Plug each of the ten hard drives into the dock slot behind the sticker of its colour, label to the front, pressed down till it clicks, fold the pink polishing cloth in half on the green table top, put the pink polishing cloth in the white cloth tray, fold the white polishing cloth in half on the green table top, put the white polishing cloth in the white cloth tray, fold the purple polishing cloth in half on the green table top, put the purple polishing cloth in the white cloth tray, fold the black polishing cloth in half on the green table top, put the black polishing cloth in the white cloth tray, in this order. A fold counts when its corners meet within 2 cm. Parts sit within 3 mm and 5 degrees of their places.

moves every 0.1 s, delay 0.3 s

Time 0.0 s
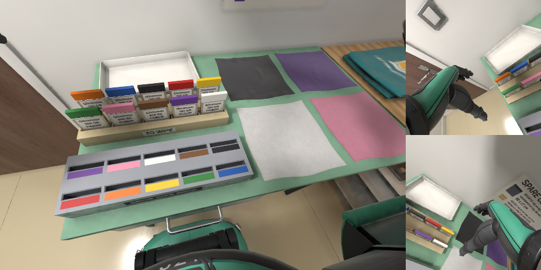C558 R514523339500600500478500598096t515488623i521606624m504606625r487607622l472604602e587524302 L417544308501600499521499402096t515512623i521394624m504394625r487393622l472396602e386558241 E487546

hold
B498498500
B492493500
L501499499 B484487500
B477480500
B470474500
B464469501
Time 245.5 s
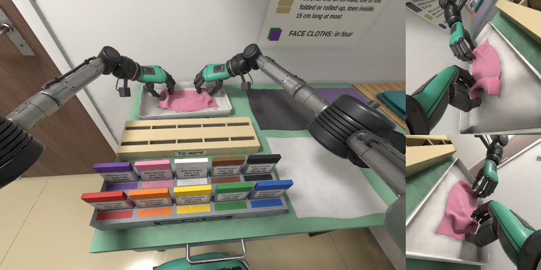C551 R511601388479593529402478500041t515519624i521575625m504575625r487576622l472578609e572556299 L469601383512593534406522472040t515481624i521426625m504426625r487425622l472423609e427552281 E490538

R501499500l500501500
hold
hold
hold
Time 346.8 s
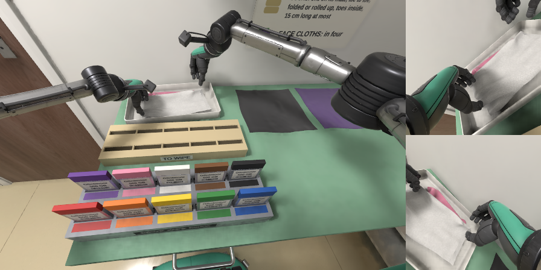C551 R502585384495600498459500591031t515524624i521570626m504570625r487570622l473572609e574538302 L454601364505598517500517402052t515487625i521420625m504420625r488419622l472417610e397543266 E490538

hold
L500503499t499498500
L500502497
L499502496e498497499
L499502496
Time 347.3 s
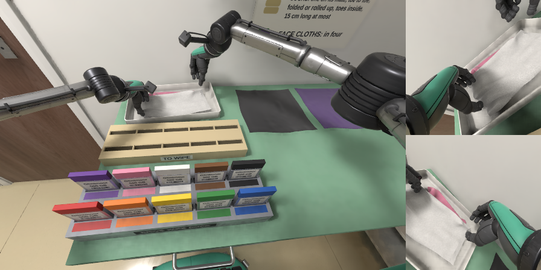C551 R502585384495600498459500591031t515524624i521570626m504570625r487570622l473572609e574538302 L454601364506598517500517401053t515488624i521420625m504420625r488419622l472417610e397543266 E490538

L499502496t500501500
L500502495t500502500
Lt499504500
Lt499505500
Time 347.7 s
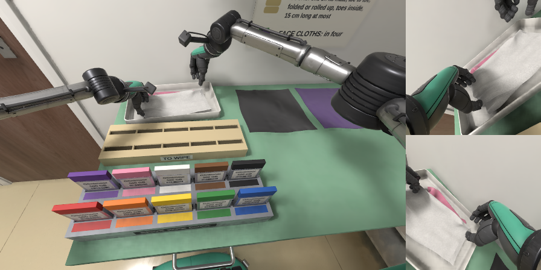C551 R502585384495600498459500591031t515524624i521570626m504570625r487570622l473572609e574538302 L454601363505598517500517402049t515484624i521420625m504420625r488419622l472417610e397542265 E490538

Lt499506500
Lt500506500
Lt500506500
L500500501t500506501
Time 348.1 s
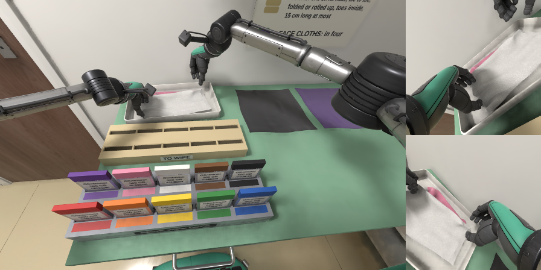C551 R502585384495600498459500591031t515524624i521570626m504570625r487570622l473572609e574538302 L454601362505598518500518402050t515485624i521420625m504420625r488419622l472417610e396542265 E490538

L500499503t500502501i500502500m500502500r500502500l500501500
L500500502501500500500t500496500m500501500r500506500l500506500
L500500499t500498500m500502500r500502500l500500499
L500501497t500496500i500502500r500505500l500504500
L500501498t501488498i500506499m500504499r500504500l500505500
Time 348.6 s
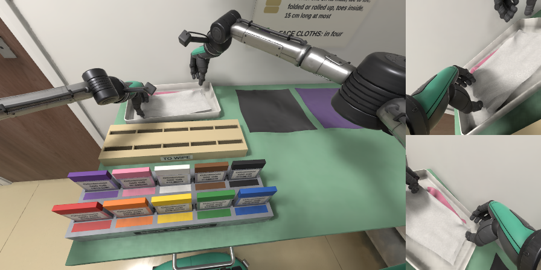C551 R502585384495600498459500591031t515524624i521570626m504570625r487570622l473572609e574538302 L454601363505598518500518402050t515486624i521421625m504421625r488423622l472421610e397542266 E490538

L500501498t500496500i500504500m500505500r500503500l500504500
L500501497t500496500m500502500r500503500l500504500
L500500497t501489498i500506499m500504499r500504500l500504500
L500500497t500498500i500503500m500504500l500504500
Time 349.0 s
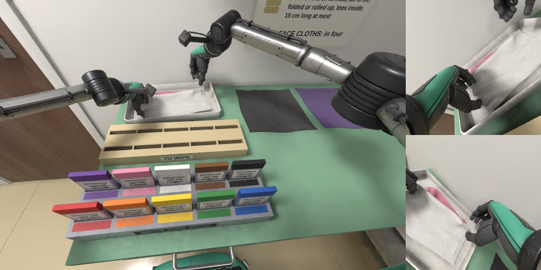C551 R502585384495600498459500591031t515524624i521570626m504570625r487570622l473572609e574538302 L454602362505598518500518402037t515478624i521426625m504425625r488426622l472424609e396542265 E490538

L500500497t500500501i500503501
L500500497t499501501i500502501m500503501r500503500l500503500
L500500497i500504500m500504500
L500500497t500494499i500504499m500502500r500505500l500505500
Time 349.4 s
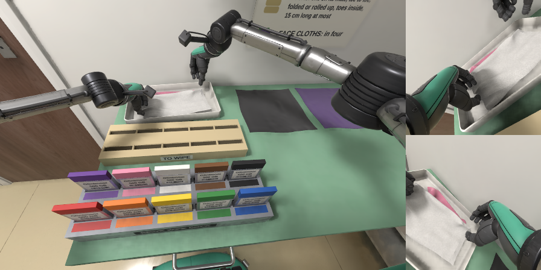C551 R502585384495600498459500591031t515524624i521570626m504570625r487570622l473572609e574538302 L454602361505598518500518402030t515474624i521429625m504429625r488430622l472428609e395542264 E490538

L500500497t501483495i500510497m500505498r500504500
L500500497t503473490i499515495m500507497r500504500l500504500
L500500497t503477490i499513496m500507497
L500500497t502487494i500508498m500505499r500503500l500503500
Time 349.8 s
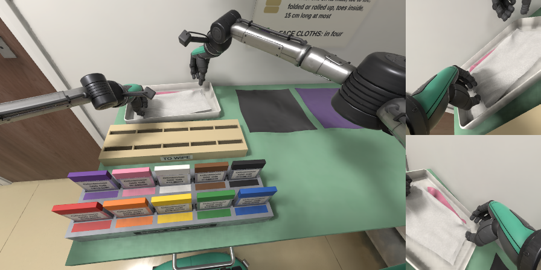C551 R502585384495600498459500591031t515524624i521570626m504570625r487570622l473572609e574538302 L454602359505598518500518402010t516462621i521439623m504434624r488436622l472434609e395543264 E490538

Lt502491497m500503500l500503500
Lt501495499m500502501r500503500l500503500
Lt500497500i499507499m500502501r500503500l500503500
Lt500501502i499504500m500501501r500504500l500503500
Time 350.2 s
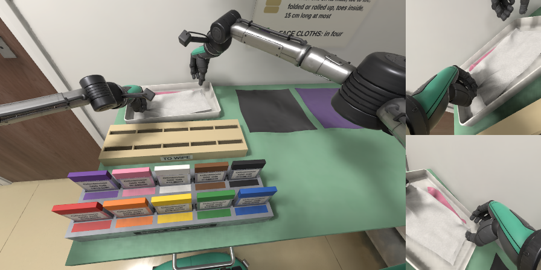C551 R502585384495600498459500591031t515524624i521570626m504570625r487570622l473572609e574538302 L454602359505598518501518402000t517450617i521443623m504441622r488439622l472437609e394543263 E490538

Lt500504503i500503500l500503500
Lt500505503i500502500m500500501r500504500l500503500
Lt500506503i500502500l500503500
Lt500506503i500501500
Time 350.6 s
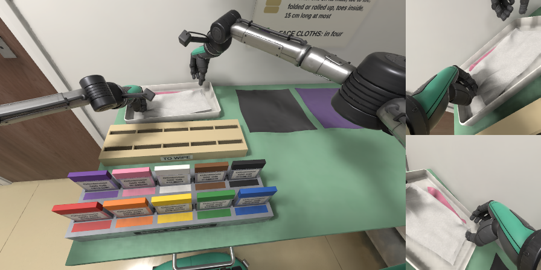C551 R502585384495600498459500591031t515524624i521570626m504570625r487570622l473572609e574538302 L454602359505598518500518402000t516452620i521443624m504442624r488443622l472441609e394543263 E490538

Lt500505502r500502500l500502500
hold
L501498500t500503501i500499501m500500501
L501494500t500505501i500497501m500498501r500496500l500497500
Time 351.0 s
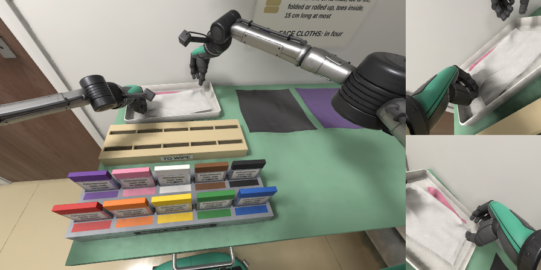C551 R502585384495600498459500591031t515524624i521570626m504570625r487570622l473572609e574538302 L454602359505598518500518402001t515459623i521444625m504442624r488446622l472444609e394543263 E490538

L500490500t500508501i500494500m500496500r500493499l499492500
L499487501t500510501i500492500m500493500r500492499l500490500
L500486502t500505500i500496500m500497500r500494500l500494500
L500485505t500507500i500494500m500494500r500491500l501492500
L499486507t500504500i500497500m500497500r500494500l500496500
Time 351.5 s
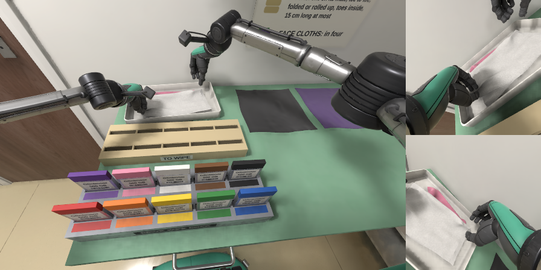C551 R502585384495600498459500591031t515524624i521570626m504570625r487570622l473572609e574538302 L454599359505598518500518402011t515466624i521440625m504439625r488442621l472439609e394541263 E490538

L497487508t500507500i500494500m500494500r500492500l500493500
L497491507
Lm500497500
hold
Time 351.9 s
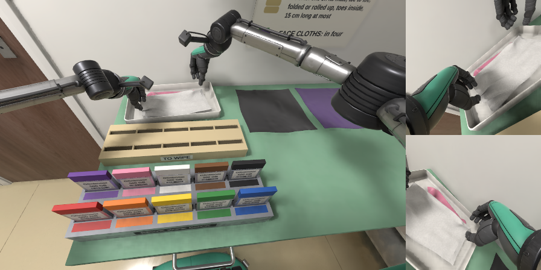C551 R502585384495600498459500591031t515524624i521570626m504570625r487570622l473572609e574538302 L454593361505598518500518402027t515474624i521432625m504432625r488431621l472430609e395539264 E490538

Li500499500
hold
L499502501t500505500i500495500m500495500r500496500l500495500
L499509503i500495500r500495500e502500502
L499515504m500496500
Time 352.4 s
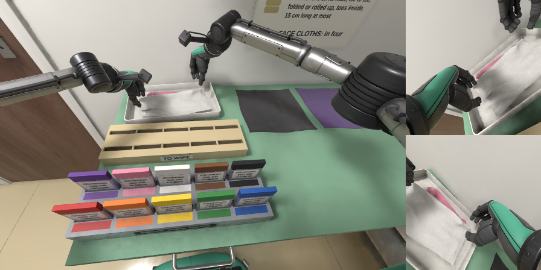C551 R502585384495600498459500591031t515524624i521570626m504570625r487570622l473572609e574538302 L453592362505598518500518402033t515477624i521429625m504429625r488428621l472427609e395539264 E490538

L500516502501500500500t500502500
L500515501
L500513500
L500509501
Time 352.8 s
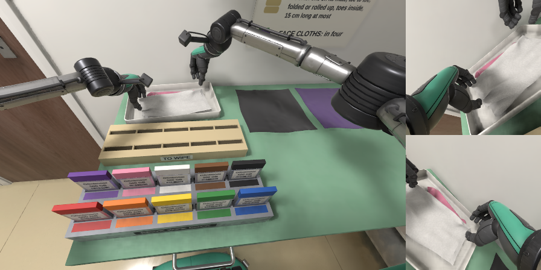C551 R502585384495600498459500591031t515524624i521570626m504570625r487570622l473572609e574538301 L453597364505598519500519402043t515482624i521424625m504424625r488423621l472422609e396540265 E490538

L500507500
L500504499
L500503497
L500503496
